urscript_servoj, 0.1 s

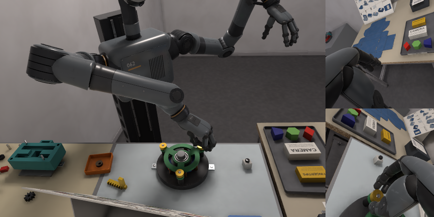R joints 116 60 -112 115 -103 35 -122, 487 -8 78, 1 1 -100, 85 53 1, 25, tips 17 26 124, 25 66 125, 6 69 125, -13 40 66. L joints -1 64 56 123 80 -113 11, 371 504 281, 0 0 -100, -100 0 0, 96, tips 17 13 122, 29 -106 123, 6 -107 125, -18 -107 121. Torso joints 588. Base. Camera 935 -371 663, -72 37 -58, 53 84 -12
servoj([2.0189, 1.0400, -1.9546, 2.0097, -1.7943, 0.6155, -2.1343]) # right
rq_move(188) # right
set_thumb([0.017, 0.026, 0.124]) # right
set_index([0.025, 0.066, 0.125]) # right
set_middle([0.006, 0.069, 0.125]) # right
set_ring([-0.013, 0.040, 0.066]) # right
servoj([-0.0169, 1.1103, 0.9789, 2.1500, 1.3995, -1.9769, 0.1966]) # left
rq_move(0) # left
set_thumb([0.017, 0.013, 0.122]) # left
set_index([0.029, -0.106, 0.123]) # left
set_middle([0.006, -0.107, 0.125]) # left
set_ring([-0.018, -0.107, 0.121]) # left
set_torso([0.588])
set_base([0.000, 0.000, 0.0000])

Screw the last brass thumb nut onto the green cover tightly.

servoj([2.0275, 1.0256, -1.9471, 2.0200, -1.8324, 0.6579, -2.0348]) # right
rq_move(205) # right
set_thumb([0.017, 0.029, 0.124]) # right
set_index([0.025, 0.064, 0.125]) # right
set_middle([0.006, 0.066, 0.125]) # right
set_base([0.000, 0.000, -0.0002])
